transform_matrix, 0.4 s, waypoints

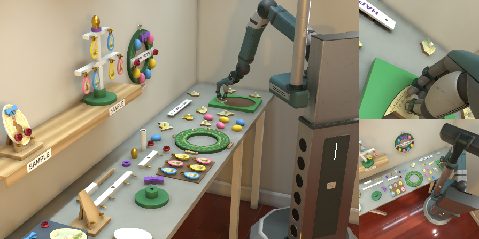R 576 231 35, 8 1 -100, 91 41 7, 4, tips 16 37 125, 24 56 125, 7 56 126. Base. Camera -1917 1357 1046, 87 -31 -39, -33 -94 1
matrix: -0.414 0.907 0.077 0.576 0.910 0.414 0.006 0.231 -0.027 0.073 -0.997 0.035; gripper: 0.004; thumb: 0.016 0.037 0.125; index: 0.024 0.056 0.125; middle: 0.007 0.056 0.126
base: 0.000 0.000 0.000

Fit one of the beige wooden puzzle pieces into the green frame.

matrix: -0.413 0.908 0.075 0.576 0.910 0.414 -0.003 0.231 -0.034 0.067 -0.997 0.035; thumb: 0.016 0.036 0.125; index: 0.024 0.057 0.125
